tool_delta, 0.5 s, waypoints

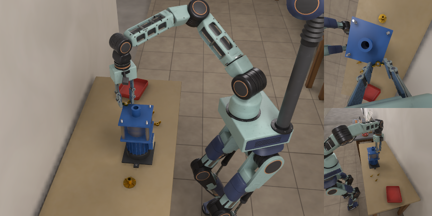R -157 938 1104, 0 100 1, -89 0 -45, 40. Base. Camera 1212, 0 66 75, 100 0 0

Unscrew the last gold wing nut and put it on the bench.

R501502497500501380489 B500500500
